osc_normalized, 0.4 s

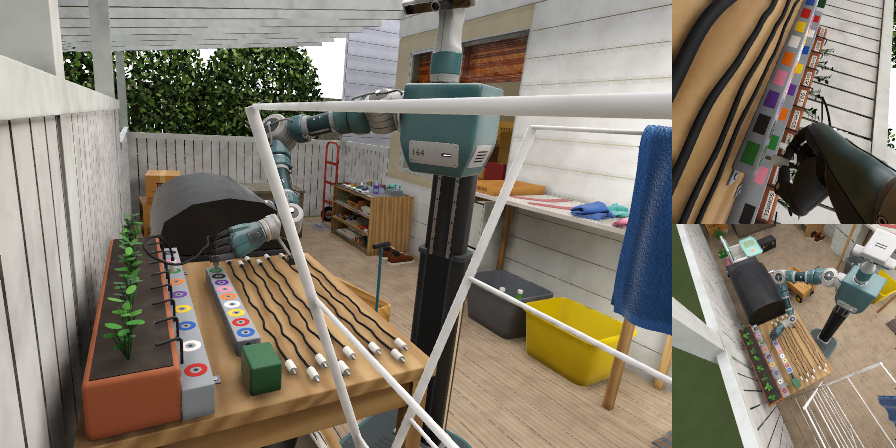R 483 -369 65, 51 -76 -40, 84 54 5, 0, tips 17 38 105, 18 60 107, 7 45 62, -10 43 56, -22 42 51. Base. Camera 1053 484 421, -76 -61 -25, -64 77 6

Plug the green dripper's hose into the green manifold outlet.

[0.010, 0.001, -0.036, 0.000, 0.000, 0.000, 1.00, 0.000, 0.000, 0.000, 0.000, 0.000, 0.000, 0.000, 0.000, 0.000, 0.000, 0.000, 0.000, 0.000, 0.000, 0.000, 0.000, 0.000, 0.000]
